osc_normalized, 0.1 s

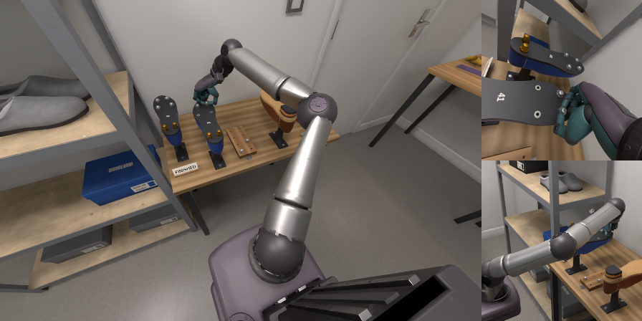R 660 -9 168, 0 0 -100, 52 85 0, 5, tips 18 32 105, 18 60 107, 7 43 72, -10 40 64, -21 39 58. Base. Camera 12 123 626, 56 -25 -79, -40 -91 0

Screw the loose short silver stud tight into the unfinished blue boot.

[-0.003, -0.003, -0.001, -0.001, 0.004, -0.324, 1.00, 0.001, 0.006, 0.000, 0.001, -0.006, 0.002, 0.000, 0.000, -0.011, 0.000, 0.000, -0.011, 0.003, 0.003, -0.007, 0.000, 0.000, 0.000]
